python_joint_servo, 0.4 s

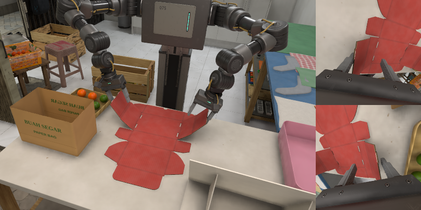R joints 97 34 -114 100 -49 9 -19, 537 -166 882, 2 37 -93, -5 -93 -37, 71. L joints 96 34 -111 91 -57 15 -33, 562 203 884, -2 -30 -95, -5 -95 30, 74. Torso joints 719. Base. Camera 1446 166 1533, -81 -14 -57, -21 98 6
right.servo_j([1.688, 0.592, -1.988, 1.752, -0.854, 0.161, -0.334])
right.gripper.move(0.071)
left.servo_j([1.675, 0.586, -1.944, 1.595, -1.001, 0.253, -0.581])
left.gripper.move(0.074)
torso.move(0.719)
base.move(0.000, 0.000, 0.000)

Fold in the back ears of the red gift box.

right.servo_j([1.747, 0.494, -2.040, 1.690, -0.968, 0.179, -0.303])
right.gripper.move(0.074)
left.servo_j([1.720, 0.426, -2.023, 1.417, -1.121, 0.250, -0.614])
torso.move(0.720)
